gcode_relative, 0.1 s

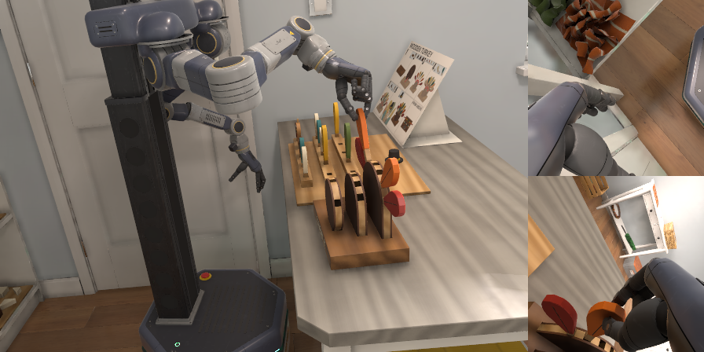R 517 -221 994, 14 -48 -86, 98 18 6, 1, tips 15 35 124, 16 57 125, 6 45 62, -10 42 56, -22 41 51. L 92 360 562, -42 0 -91, -91 0 42, 96, tips 15 12 123, 21 -106 124, 4 -106 125, -13 -107 122, -28 -104 102. Base. Camera 470 -1275 1310, -17 90 -40, 99 13 -11

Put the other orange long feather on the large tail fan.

T1 G91 G1 X0.8 Y-1.8 Z-1.0 A0.0 B0.0 C0.0 S0.0
